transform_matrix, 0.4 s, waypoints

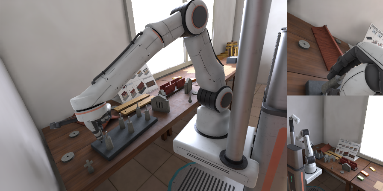R 439 404 886, 22 -12 -97, 84 -48 25, 18, tips 21 44 176, 34 82 178, 9 84 177, -14 61 79, -31 60 72. Base. Camera -101 631 1255, 64 -67 -38, -75 -65 -13
matrix: 0.497 0.840 0.217 0.439 0.868 -0.484 -0.115 0.404 0.008 0.246 -0.969 0.886; gripper: 0.018; thumb: 0.021 0.044 0.176; index: 0.034 0.082 0.178; middle: 0.009 0.084 0.177; ring: -0.014 0.061 0.079; little: -0.031 0.060 0.072
base: 0.000 0.000 0.000

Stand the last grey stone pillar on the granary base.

matrix: 0.497 0.853 0.161 0.440 0.868 -0.484 -0.112 0.404 -0.017 0.196 -0.981 0.881; gripper: 0.004; thumb: 0.023 0.068 0.169; index: 0.032 0.070 0.174; middle: 0.009 0.074 0.173; ring: -0.014 0.061 0.080
